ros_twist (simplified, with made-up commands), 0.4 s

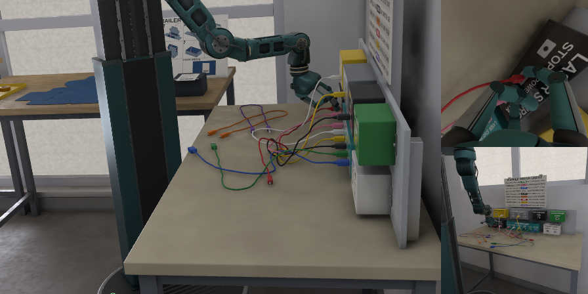R 241 521 41, 41 54 -73, 43 59 68, 38, tips 0 29 106, 23 13 152, -23 13 152. Base. Camera 1611 -647 554, -83 45 -33, 50 86 -7

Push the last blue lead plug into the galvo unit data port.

twist: {linear: {x: -0.027, y: -0.028, z: 0.043}, angular: {x: 0.00, y: 0.00, z: 0.02}}
gripper: {position: 0.037}
thumb: {thumb_x: 0.000, thumb_y: 0.000, thumb_z: 0.000}
index: {index_x: 0.000, index_y: 0.000, index_z: 0.000}
middle: {middle_x: 0.000, middle_y: 0.000, middle_z: 0.000}
cmd_vel: {linear: {x: 0.000, y: 0.000}, angular: {z: 0.000}}
